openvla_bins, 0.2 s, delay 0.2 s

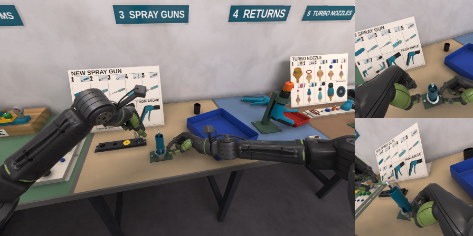R -28 123 613, -86 48 14, -19 -58 80, 4, tips 15 33 124, 16 60 125, 6 44 74, -10 40 66, -21 40 59. L -121 45 544, 39 68 62, 28 55 -79, 6, tips 15 -31 124, 16 -62 125, 7 -43 75, -10 -40 66, -21 -39 60. Base. Head -11 35. Camera 1283, 0 -81 -58

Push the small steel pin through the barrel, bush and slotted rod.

128 128 128 128 128 128 10 128 128 128 128 128 128 128 128 128 128 128 128 128 128 128 143 121 128 121 111 146 17 128 128 128 128 128 128 128 128 128 128 128 128 128 128 128 128 128 128 128 128
